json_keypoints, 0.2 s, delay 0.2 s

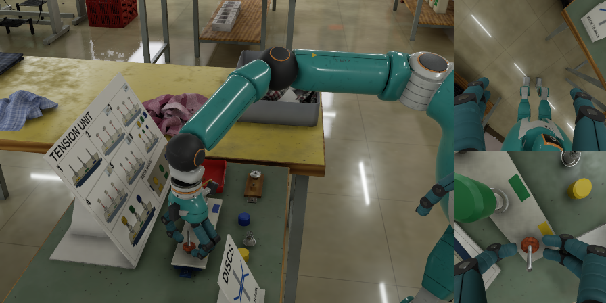R 620 -385 41, 0 -1 -100, -22 98 -1, 36, tips 0 -27 129, 12 25 131, -12 26 131. L 435 63 284, 0 0 -100, 0 -100 0, 126, tips 0 75 145, 12 -74 147, -12 -74 147. Camera 1033 243 734, -54 -66 -52, -77 63 0
{"right": {"points": [619.7, -383.9, 161.4, 625.9, -412.0, 41.6, 613.8, -357.5, 41.2], "thumb": [0.0, -27.2, 129.3], "index": [11.5, 25.3, 130.6], "middle": [-11.5, 26.1, 130.7]}, "left": {"points": [435.0, 63.2, 403.8, 435.1, -9.9, 283.8, 435.0, 136.2, 283.8], "thumb": [0.0, 75.1, 145.4], "index": [11.5, -74.1, 146.5], "middle": [-11.5, -74.1, 146.5]}}

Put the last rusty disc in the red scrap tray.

{"right": {"points": [619.6, -384.1, 161.6, 624.6, -406.2, 41.7, 615.1, -363.6, 41.4], "thumb": [0.0, -21.1, 129.4], "index": [11.5, 16.5, 130.7], "middle": [-11.5, 16.8, 130.8]}, "left": {"points": [435.2, 63.4, 403.8, 435.3, -9.7, 283.8, 435.1, 136.4, 283.8]}}
